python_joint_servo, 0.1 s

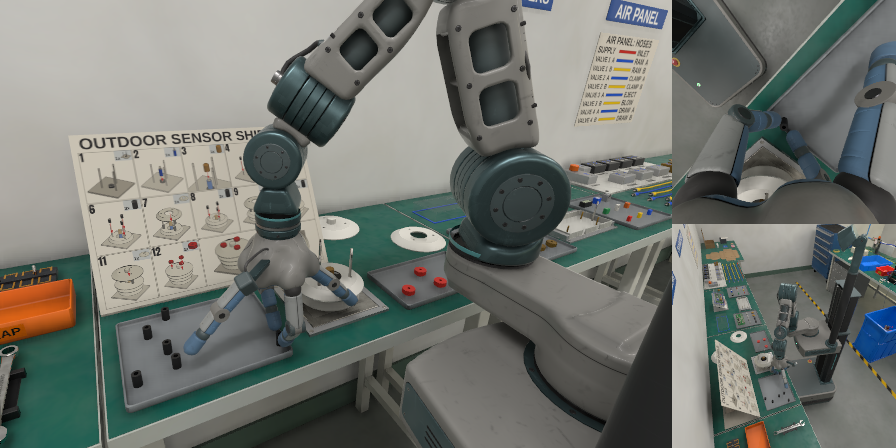R joints -11 -56 13 134 0 33 57, 333 289 33, 0 0 -100, 99 16 0, 18, tips 0 -19 157, 123 0 139, 0 18 156, -123 0 139. Torso joints 538. Base. Camera -136 396 411, 85 -34 -40, -35 -94 5
arm.servo_j([-0.192, -0.977, 0.234, 2.336, 0.001, 0.576, 1.003])
arm.gripper.move(0.018)
arm.move_thumb(0.000, -0.019, 0.157)
arm.move_index(0.123, 0.000, 0.139)
arm.move_middle(0.000, 0.018, 0.156)
arm.move_ring(-0.123, 0.000, 0.139)
torso.move(0.538)
base.move(0.000, 0.000, 0.000)

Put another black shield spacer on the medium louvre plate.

arm.servo_j([-0.194, -0.975, 0.255, 2.339, 0.002, 0.550, 1.002])
arm.gripper.move(0.000)
arm.move_thumb(0.000, -0.014, 0.154)
arm.move_index(0.120, 0.000, 0.141)
arm.move_middle(0.000, 0.011, 0.153)
arm.move_ring(-0.120, 0.000, 0.141)
